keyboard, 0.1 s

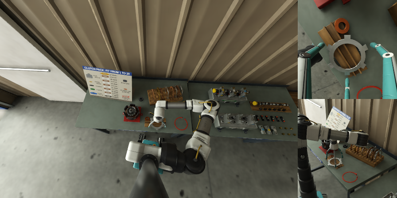R 79 1088 252, 1 100 0, 87 -1 50, 172, tips 0 -92 200, 80 46 200, -80 46 200. Base. Camera 1116, 0 91 42, 100 0 0

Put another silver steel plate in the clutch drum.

> x1
